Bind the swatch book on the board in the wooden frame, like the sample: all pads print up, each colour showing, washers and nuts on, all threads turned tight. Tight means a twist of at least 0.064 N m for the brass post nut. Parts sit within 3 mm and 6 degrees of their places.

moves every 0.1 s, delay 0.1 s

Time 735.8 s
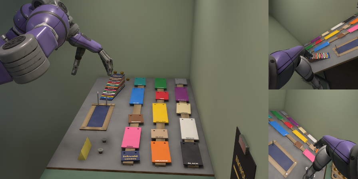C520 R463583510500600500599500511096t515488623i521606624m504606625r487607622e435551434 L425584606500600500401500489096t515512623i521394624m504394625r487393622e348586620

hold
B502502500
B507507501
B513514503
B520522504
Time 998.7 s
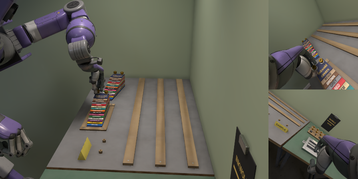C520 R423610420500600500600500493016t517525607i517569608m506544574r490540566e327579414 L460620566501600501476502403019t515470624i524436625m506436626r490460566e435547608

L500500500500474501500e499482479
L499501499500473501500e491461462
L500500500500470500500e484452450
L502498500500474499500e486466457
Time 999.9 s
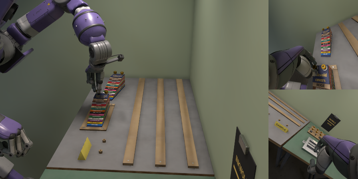C520 R423610420500600500600500493016t517525607i517569608m506544574r490540566e327579414 L460620567499600502540502408012t515467624i524439625m506440625r490460566e431530586

L499500500500507500500t500497500i500501500m500499500e501503508
L500500500500516500500t500501500i500502499m501500500e502505513
L500501500500529500500t501496499i499503499m500501499e503510523
L499501500500543500500t501492497i499506498m500504498r500500497e504518537
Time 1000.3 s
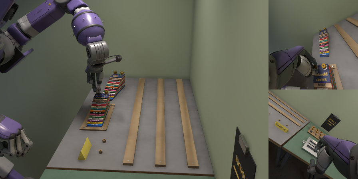C520 R423610420500600500600500493016t517525607i517569608m506544574r490540566e327579414 L460620567499600502528502404010t515466624i524440626m506441625r490460566e432531589

L499501500499553500500t501489497i498507498m500505498e503527548
L499500500499556500500t500491497r500500497e499530551
L500500500500555500500i498507498r500500497e492525549
L500500500500555500500r500500497e485525552
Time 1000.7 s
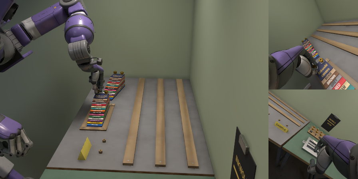C520 R423610420500600500600500493016t517525607i517569608m506544574r490540566e327579414 L460621567500600501458501409007t516464624i524441626m506443624r490460563e432540608

L500500500499555500500e477528556
L500500500499556500500r500499497
L499500500499557499500e460528554
L499499500500556499500e457532550
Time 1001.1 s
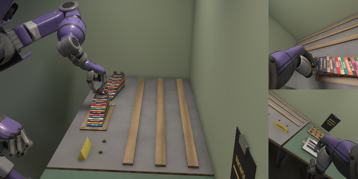C520 R423610420500600500600500493016t517525607i517569608m506544574r490540566e327579414 L460621567500600500405500468007t516464624i523441626m506443624r490460560e423551630

L500499501500553500500r500499498
L500500500500549500500
L500500500499544500500
L500500500499542500500t499491498r500499499e487503508
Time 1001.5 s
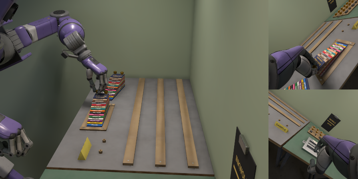C520 R423610420500600500600500493016t517525607i517569608m506544574r490540566e327579414 L460621567501600500410501543007t515464624i523441626m506443625r490458557e407562647

L500500500500540500500
L501500500500540500500e505508499
L501500500500542500500e512516496
L500500500499544500500e519518492
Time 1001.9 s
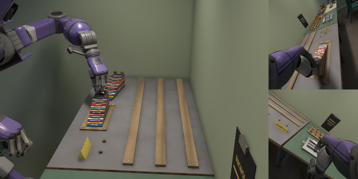C520 R423610420500600500600500493016t517525607i517569608m506544574r490540566e327579414 L460621567500600499450501587007t515464624i523442626m506443625r490457556e405564648

L500500500500548500500
L500500500500552500500
L500500500500556500500
L500500500500556500500e538502465
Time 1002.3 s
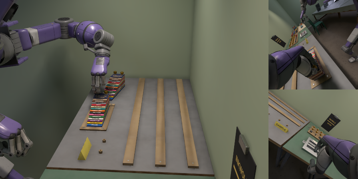C520 R423610420500600500600500493016t517525607i517569608m506544574r490540566e327579414 L460621567499600499517501599007t515464624i523441626m507443625r490457556e415570642

L500500499500556500500
L500500499500557500500e533494459
L500500500500556500500
L500499500501555499500e523492462
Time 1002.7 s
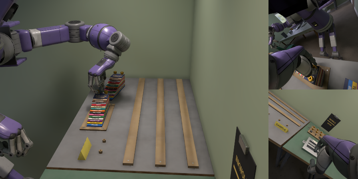C520 R423610420500600500600500493016t517525607i517569608m506544574r490540566e327579414 L460621567499600499578502563007t514464624i523442626m507443625r490457556e431570626

L500500499501555499500e518482464
L500500499501555499500e512469465
L500499500501557499500e508464467
L499499500501557499500e503472477
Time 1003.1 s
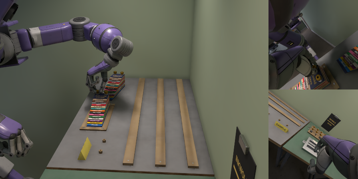C520 R423610420500600500600500493016t517525607i517569608m506544574r490540566e327579414 L460621567498600500597502478007t515464624i523442626m507443625r490457556e438563611

L500500500500551500500e501485487
L500500501500542500500e500489492
L500499500501529499500
L500499500501514499500e498491498
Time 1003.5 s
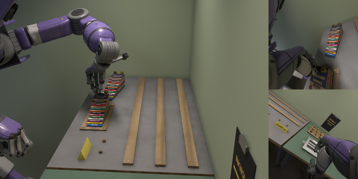C520 R423610420500600500600500493016t517525607i517569608m506544574r490540566e327579414 L460621566498600501557502418007t514464624i523442626m507443625r490457556e439555604

hold
hold
hold
L500500501500492500500t500495498i500503499m500502499
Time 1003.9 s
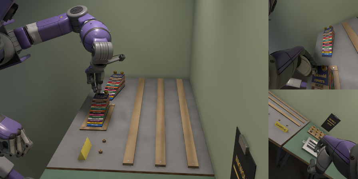C520 R423610420500600500600500493016t517525607i517569608m506544574r490540566e327579414 L460621566499600502546502411007t515464624i523442626m507443625r490457556e439553603

L500500501500483500500t501500500i500500501m500501500
L500500501500468500500t500501500i500499500m500499500
L500500501500454500500t500501500i499498500m500498500e499505507
L501500501500448500500t500502500i500498499m500497500
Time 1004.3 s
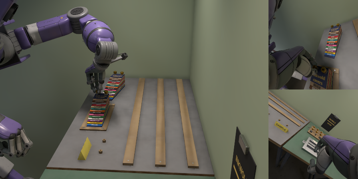C520 R423610420500600500600500493016t517525607i517569608m506544574r490540566e327579414 L460621567499600502560502420009t514466624i524441626m507442625r490457556e439554604

L501500501500447500500t501502500i500497500m500497500e494504518
L500500501499447500500t501504500i500496500m500496500
L500499501500447500500t501503500m500497500r500501503e487503530
L500500501500447500500r500502506
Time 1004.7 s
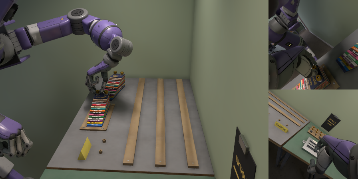C520 R423610420500600500600500493016t517525607i517569608m506544574r490540566e327579414 L460621567498600500600502493016t514469625i523438626m507438625r490457556e437557611

L500500500500447500500r500503507
L499500501499448500500r500501506
L499499501499447500500r500500504
L499500501500447500500
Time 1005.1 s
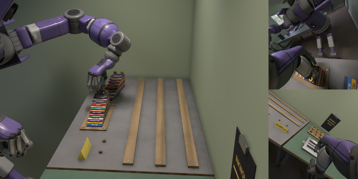C520 R423610420500600500600500493016t517525607i517569608m506544574r490540566e327579414 L460621567498600499575502566019t515471625i523436626m507437625r490460563e428558627

L499500500500447500500r500500502
L499500500500448499500
L498500500500449499500e466507527
L498500500500454499500
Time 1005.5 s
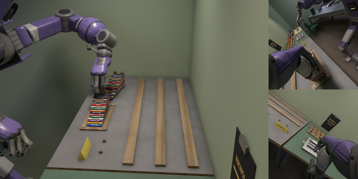C520 R423610420500600500600500493016t517525607i517569608m506544574r490540566e327579414 L460621567499600499508501600019t515471625i523436626m507437625r490460566e414559642

L499499499499459500500
L499499499499461500500e486506509
L499500499500460500500e493513506
L500501500500459500500
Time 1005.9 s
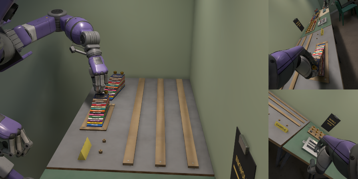C520 R423610420500600500600500493016t517525607i517569608m506544574r490540566e327579414 L460620567500600499448501586019t515471625i523436626m507437625r490460566e405561648

L501500500500458500500
L501500499500455500500
L501500499500452500500
L501501500500449500500
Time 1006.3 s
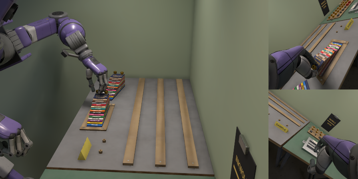C520 R423610420500600500600500493016t517525607i517569608m506544574r490540566e327579414 L459620567501600500408501539019t515471625i523436626m507437625r490460566e408562646

L501501499500447500500m499499501
L501500499501447500500e544488453
L501500499501447500500
L500500499501447500500e532484450
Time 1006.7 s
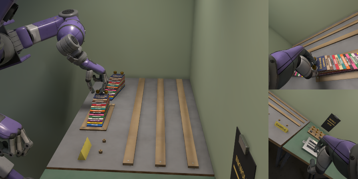C520 R423610420500600500600500493016t517525607i517569608m506544574r490540566e327579414 L460621567501600500406501465019t515471625i523436626m506436626r490460566e424558632

L500501499501447501500e523472450
L501499500501446501500e516472452
L500499500501450501500e510478460
L500500500500460500500e506487472
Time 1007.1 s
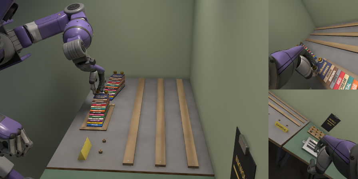C520 R423610420500600500600500493016t517525607i517569608m506544574r490540566e327579414 L460621567501600501458501409020t515471625i523436626m506436626r490460566e435550612

L501500500500470500500e503492484
L500500499500473501500e500484480
L499501499500474501500e491460463
L500500500500471500500e484451450
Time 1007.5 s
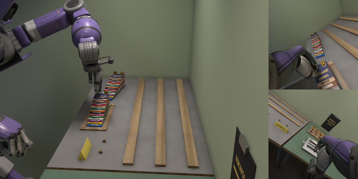C520 R423610420500600500600500493016t517525607i517569608m506544574r490540566e327579414 L460621567499600502507502400020t515471625i523436626m506436626r490460566e436544602

L502498501500473499500e485463455
L501498500500485500500
hold
hold
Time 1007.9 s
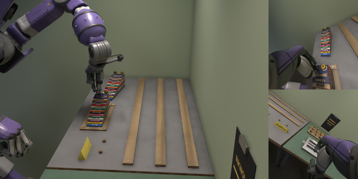C520 R423610420500600500600500493016t517525607i517569608m506544574r490540566e327579414 L460620566499600501540502408020t515471625i523436626m506436626r490460566e431529586

L500500500500500500500
Lt500495500i501506500m501505500
L500501500500502500500t500494500m501506500
L500501500500503500500i500507500m500506500
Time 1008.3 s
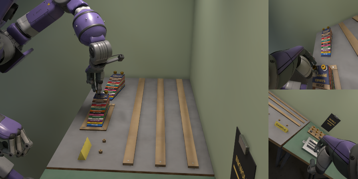C520 R423610420500600500600500493016t517525607i517569608m506544574r490540566e327579414 L460620566499600501541502409018t515470625i523437626m506437626r490460566e431529586

L500501500500503500500t500495500i500507500m500507500e501502503
L500500500500506500500t500498499i499503499m500502499e501503507
L500500500500516500500t501494498i499504498m500503498r500500499e502505513
L500501500500528500500t501490496i498505497m499504497r500500497e503509523
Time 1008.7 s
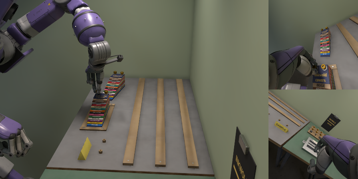C520 R423610420500600500600500493016t517525607i517569608m506544574r490540566e327579414 L460621567499600502535502406008t515466625i524443627m507442627r490460566e431530587

L499501500500542500500t501488496i499506497m499505497e504517535
L499500500500551500500r500500497e503525546
L499500500499554500500r500500497e499528550
L499499500499554500500t500490497i498507498e492525551
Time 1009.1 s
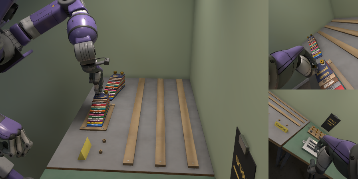C520 R423610420500600500600500493016t517525607i517569608m506544574r490540566e327579414 L460621566500600502479502402006t516464624i524442625m506443625r490460563e433537601

L499499500500555500500r500500497e486526552
L500500500500555499500e478527556
L500500501499556499500r500499497
L500499501499557500500e460527556
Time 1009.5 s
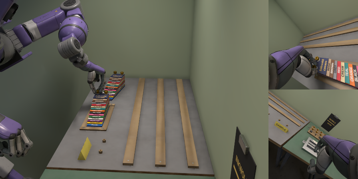C520 R423610420500600500600500493016t517525607i517569608m506544574r490540566e327579414 L460621567501600501415501447006t515464624i524442626m506443625r490460560e427548623

L500499501500556500500e457531551
L500500501500553500500r500499498
L500500501499548500500
L500500501499546500500
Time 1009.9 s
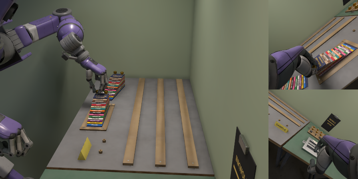C520 R423610420500600500600500493016t517525607i517569608m506544574r490540566e327579414 L460621567501600501403501525006t515464624i524442626m506443625r490458558e411559644

L501500500499542500500
L501500500500541500500
L501500500500541500500
L501500500500542500500e512512495
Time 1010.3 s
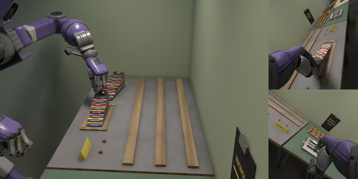C520 R423610420500600500600500493016t517525607i517569608m506544574r490540566e327579414 L460621567500600499437501577006t515464624i524442626m506443625r490458556e404563649

L501499500500544500500e519518492
L501499500500547500500
L501500500499552500500t499490497m501503499r500499499
L500499499499555500500
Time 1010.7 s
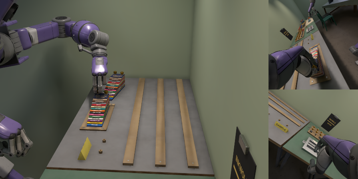C520 R423610420500600500600500493016t517525607i517569608m506544574r490540566e327579414 L460621567500600499495501600006t515464624i524442626m506443625r490458556e411569645

L500499499500557500500e540502464
L500500499501556500500
L500499499501556500500e534497459
Re499497499 L500499499501557500500e530491457
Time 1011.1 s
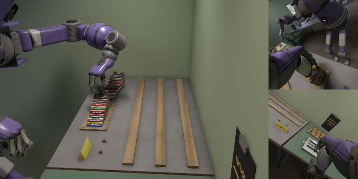C520 R423610420500600500600500493016t517525607i517569608m506544574r490540566e327579414 L460621567499600498568502573007t514464624i524443626m507442625r490457555e427571632

L500499499501557499500
Re499498499 L500500499501557499500e519483462
Re500500499 L500501499501556499500e514470464
L500499499501555499500e508467469
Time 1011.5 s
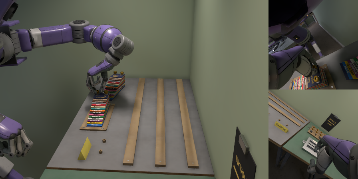C520 R423610420500600500600500493016t517525607i517569608m506544574r490540566e327579414 L460621567498600499600502499007t514465624i524443626m507443625r490457555e437567615

L500499500501556499500e504470474
L500499500501553499500
L500499500501545499500e500488491
L500499500501532499500
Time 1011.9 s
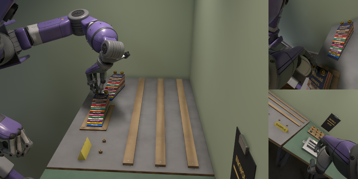C520 R423610420500600500600500493016t517525607i517569608m506544574r490540566e327579414 L460621566498600500570501428007t514464624i524442626m507442625r490457555e439556605

L500499500501516499500
hold
hold
L500499501501493499500t501494498i499504498m500502499
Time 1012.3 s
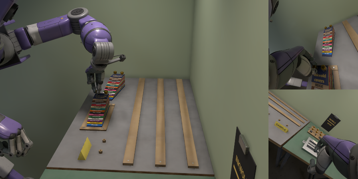C520 R423610420500600500600500493016t517525607i517569608m506544574r490540566e327579414 L460621566498600501547502412007t514464624i524442626m507442625r490457555e439555604

L501499501501483499500t500499500i500501500m500501500
L501499501500468499500t500501500i500499500m500499500e500502502
L501499501500454499500t500501500i500498500m500499500
L501500501500449500500t501502500i500497500m500498500e497505512
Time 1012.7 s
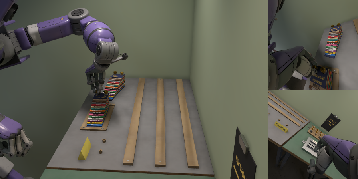C520 R423610420500600500600500493016t517525607i517569608m506544574r490540566e327579414 L460621566499600501567502426009t513465624i524442626m507441626r490457555e439555604

L500501501500447500500t501503500i500497500m500498499
L500500501500447500500t501505500i500495500m500496499r500501503
L500500501500447500500t501503500r500501505e487502529
L500500501500448500500i500498500r500501505
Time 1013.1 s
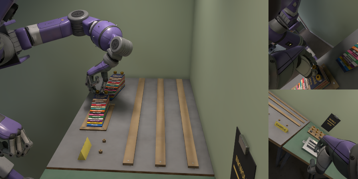C520 R423610420500600500600500493016t517525607i517569608m506544574r490540566e327579414 L460621567499600500600501494015t514469624i524438626m507438625r490457556e437558612

L500500501500448500500r500501505e478501537
L499500501500447500500m499500500r500501505
L499500501500447500500r500501505
L499500501499447500500r500501503
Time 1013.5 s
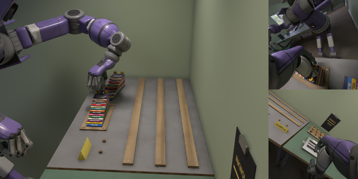C520 R423610420500600500600500493016t517525607i517569608m506544574r490540566e327579414 L460621567499600500576501566019t515470624i524436626m507436625r490459563e429559627

L499500501499447499500r500501502
L498500501500448499500
L498500500500449500500
L498500499499453500500e472500519
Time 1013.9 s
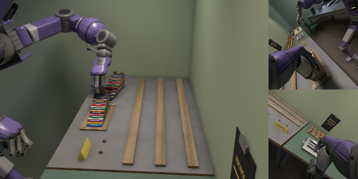C520 R423610420500600500600500493016t517525607i517569608m506544574r490540566e327579414 L460621567500600499508501600019t515470624i524436626m506436625r490460566e414560642

L499499499499458500500e479505514
Re499497500 L499500499500460500500e486511511
L499500499500460500500e493515507
L500500500500460500500e501513501
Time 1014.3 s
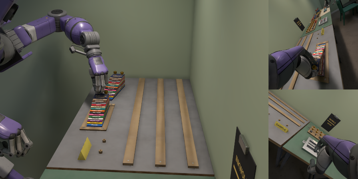C520 R423610420500600500600500493016t517525607i517569608m506544574r490540566e327579414 L460621567500600499447501585019t515470624i524436626m506436625r490460566e405561648

L501500500500458500500
L501500499500454500500
L501501500500451500500
L502501501501448500500
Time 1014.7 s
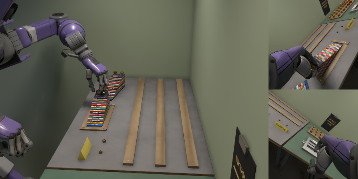C520 R423610420500600500600500493016t517525607i517569608m506544574r490540566e327578414 L459621567501600499408501538019t515470624i524436626m506437625r490460566e408564646

L501501500501447500500e544485460
L501501499501447500500
L501500499501446500500e539486451
L500500499501447501500e530475450
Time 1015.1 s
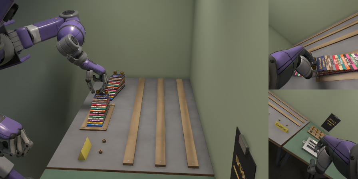C520 R423610420500600500600500493016t517525607i517569608m506544574r490540566e327579414 L460621567501600500404501473019t515470624i524436626m506436625r490460566e425560631

L500500499501447501500e522469449
L501500500501447501500e515472452
L501499500501451500500e510481463
L501499500501462500500e506488473
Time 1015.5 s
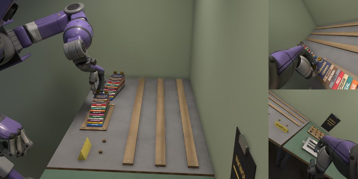C520 R423610420500600500600500493016t517525607i517569608m506544574r490540566e327578414 L460621566500600501459501409019t515470624i524436626m506436625r490460566e435549611

L500500500501470501500e503490481
L500500500500473501500e499481478
L499501499500474501500e490460464
L500500500500471500500e485453450
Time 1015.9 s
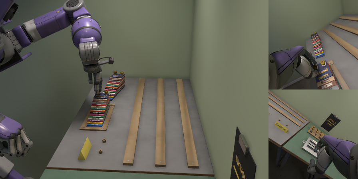C520 R423610420500600500600500493016t517525607i517569608m506544574r490540566e327578414 L460621566499600502508502400019t515470624i524436626m506436625r490460566e436543601

L502498500500474499500e486467458
L502498500500486499500
L500500501
hold
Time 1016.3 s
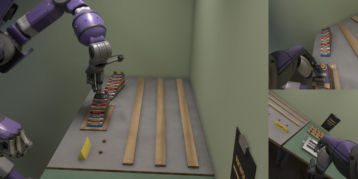C520 R423610420500600500600500493016t517525607i517569608m506544574r490540566e327579414 L460621566500600501540501409019t515470624i524436626m506436625r490460566e431530586

hold
hold
L500500500500501500500t500498500i500504500m500502500
L500500500500502500500t500495500i500506500m500504500
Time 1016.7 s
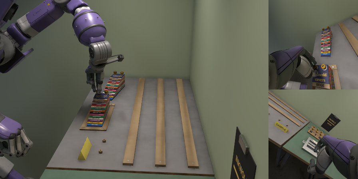C520 R423610420500600500600500493016t517525607i517569608m506544574r490540566e327579414 L460621566499600501540502409019t515470624i524436626m506436625r490460566e431530586

L500500500500503500500i500507499m500504500
L500500500500504500500t500495500i500507499m500505500e502503506
L500500500500512500500t500496500i499501499m500505500e503506512
L500501500500522501500t500501500m500505500e504509519
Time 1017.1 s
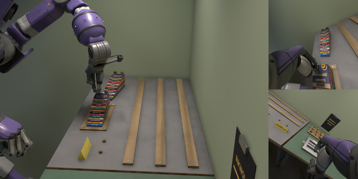C520 R423610420500600500600500493016t517525607i517569608m506544574r490540566e327578414 L460621567500600502537502407010t515466624i525441626m506440625r490460566e431530587

L499501499500534501500t500497499i499503499m500500499e505516530
L499501500500544500500t501493498i499507499m500501499r500500499e505524541
L500501500499550499500t501489497i499509498m500503498r500500497e502528547
L500500500499550499500t501489496m500504498e496524544
